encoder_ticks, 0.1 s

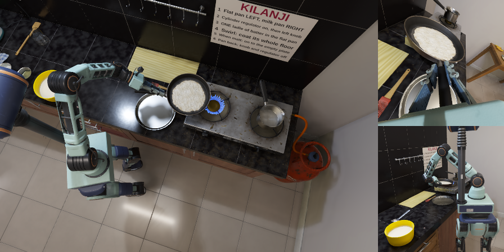R joints -82 43 -18 103 -58 60 -85, 429 347 1009, 77 -40 -50, -4 -81 58, 21. Torso joints 394. Base. Camera 488 -250 2244, 5 28 -96, 98 -18 0
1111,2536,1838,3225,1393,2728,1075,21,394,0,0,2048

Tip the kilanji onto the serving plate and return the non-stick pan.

1057,2581,1856,3142,1461,2819,1091,0,394,0,0,2048
